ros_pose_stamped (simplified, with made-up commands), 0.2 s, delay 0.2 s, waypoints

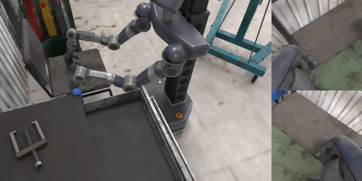R 574 -329 516, -34 22 -91, 94 18 -31, 35, tips 15 12 124, 15 82 125, 6 43 73, -10 40 66, -22 39 59. L 582 -120 518, -34 -30 -89, -93 23 28, 40, tips 15 -9 125, 15 -84 125, 6 -44 74, -10 -41 64, -21 -39 59. Camera 544 932 1664, -21 -60 -77, -94 33 0
right_pose: {position: {x: 0.5741, y: -0.3289, z: 0.5163}, orientation: {x: -0.640, y: -0.739, z: 0.027, w: 0.207}}
right_gripper: {position: 0.0352}
right_thumb: {thumb_x: 0.0149, thumb_y: 0.0121, thumb_z: 0.1241}
right_index: {index_x: 0.0151, index_y: 0.0815, index_z: 0.1254}
right_middle: {middle_x: 0.0061, middle_y: 0.0430, middle_z: 0.0728}
right_ring: {ring_x: -0.0097, ring_y: 0.0403, ring_z: 0.0659}
right_little: {little_x: -0.0217, little_y: 0.0391, little_z: 0.0592}
left_pose: {position: {x: 0.5816, y: -0.1202, z: 0.5177}, orientation: {x: 0.621, y: -0.747, z: 0.006, w: 0.235}}
left_gripper: {position: 0.0399}
left_thumb: {thumb_x: 0.0148, thumb_y: -0.0091, thumb_z: 0.1247}
left_index: {index_x: 0.0150, index_y: -0.0842, index_z: 0.1253}
left_middle: {middle_x: 0.0062, middle_y: -0.0437, middle_z: 0.0740}
left_ring: {ring_x: -0.0101, ring_y: -0.0413, ring_z: 0.0635}
left_little: {little_x: -0.0213, little_y: -0.0393, little_z: 0.0591}

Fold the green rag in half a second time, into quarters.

right_pose: {position: {x: 0.5857, y: -0.3296, z: 0.5199}, orientation: {x: -0.641, y: -0.751, z: -0.012, w: 0.159}}
right_gripper: {position: 0.0353}
right_thumb: {thumb_x: 0.0149, thumb_y: 0.0119, thumb_z: 0.1241}
right_index: {index_x: 0.0152, index_y: 0.0812, index_z: 0.1252}
right_middle: {middle_x: 0.0061, middle_y: 0.0433, middle_z: 0.0745}
right_ring: {ring_x: -0.0098, ring_y: 0.0402, ring_z: 0.0651}
right_little: {little_x: -0.0215, little_y: 0.0391, little_z: 0.0594}
left_pose: {position: {x: 0.5934, y: -0.1211, z: 0.5261}, orientation: {x: 0.620, y: -0.760, z: 0.043, w: 0.191}}
left_gripper: {position: 0.0411}
left_thumb: {thumb_x: 0.0146, thumb_y: -0.0088, thumb_z: 0.1243}
left_index: {index_x: 0.0151, index_y: -0.0845, index_z: 0.1254}
left_middle: {middle_x: 0.0062, middle_y: -0.0434, middle_z: 0.0738}
left_ring: {ring_x: -0.0100, ring_y: -0.0402, ring_z: 0.0656}
left_little: {little_x: -0.0209, little_y: -0.0394, little_z: 0.0593}
